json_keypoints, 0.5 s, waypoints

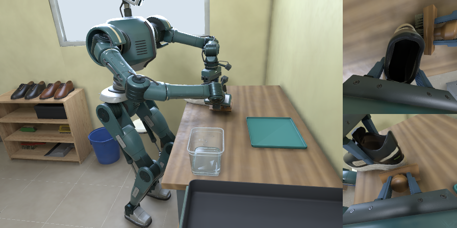R 501 -1 48, -15 79 -60, 99 15 -5, 37. L 424 92 74, 0 1 -100, -22 -98 -1, 69. Base. Camera 853 -1054 517, -46 78 -42, 87 48 -7
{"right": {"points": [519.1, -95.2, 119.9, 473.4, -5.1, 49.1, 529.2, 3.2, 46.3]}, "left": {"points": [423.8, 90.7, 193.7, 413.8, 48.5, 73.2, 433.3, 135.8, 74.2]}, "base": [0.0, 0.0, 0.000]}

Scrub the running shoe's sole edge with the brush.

{"right": {"points": [548.7, -84.7, 120.3, 521.7, 8.6, 49.1, 541.5, 11.5, 48.2]}, "left": {"points": [429.5, 89.2, 193.7, 423.3, 49.8, 73.6, 435.5, 129.5, 73.9]}, "base": [-0.1, -0.1, 0.000]}
